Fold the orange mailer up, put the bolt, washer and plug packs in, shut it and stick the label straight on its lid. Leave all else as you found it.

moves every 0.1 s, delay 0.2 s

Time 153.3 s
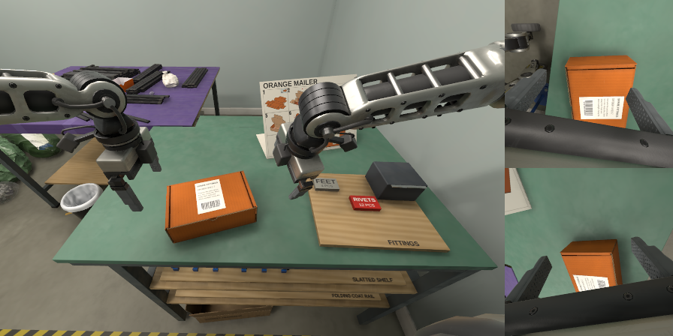C543 R519586337490593536526538411110e594516307 L439588327499600500498500600110e397514272 E485543

hold
hold
hold
hold
hold
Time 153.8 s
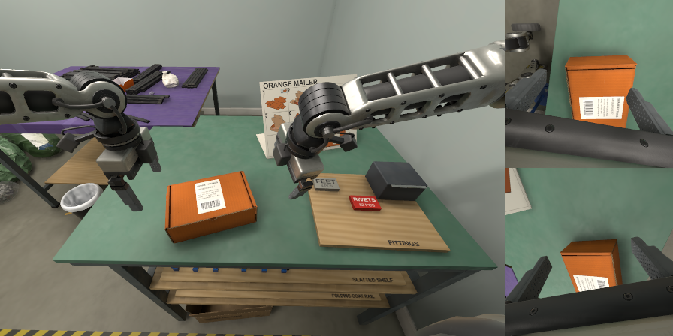C542 R519586337490593536526538411110e594516307 L439588327499600500498500600110e397514272 E485543

done
